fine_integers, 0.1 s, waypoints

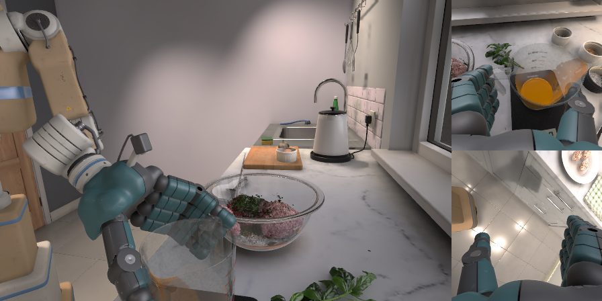R 651 -254 208, 30 31 -90, 95 -13 27, 156, tips 0 -96 181, 43 93 184, 14 93 184, -14 93 184, -43 93 184. L 725 398 112, 60 51 -61, 65 -76 -1, 153, tips 0 99 179, 43 -79 184, 14 -80 184, -14 -79 184, -43 -79 184. Camera 1054 293 351, -86 46 -23, 48 88 -4
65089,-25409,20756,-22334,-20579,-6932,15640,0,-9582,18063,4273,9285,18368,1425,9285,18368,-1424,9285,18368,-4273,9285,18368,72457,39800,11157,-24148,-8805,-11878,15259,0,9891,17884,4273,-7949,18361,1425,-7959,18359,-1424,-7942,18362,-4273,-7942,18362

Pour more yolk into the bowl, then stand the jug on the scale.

65093,-25465,20740,-22338,-20583,-6948,15640,0,-9581,18064,4273,9284,18368,1424,9284,18368,-1424,9284,18368,-4273,9284,18368,72344,39835,11270,-24133,-8738,-11949,13760,0,7265,18764,4273,-6642,18562,1424,-6652,18560,-1424,-6789,18595,-4273,-6789,18595
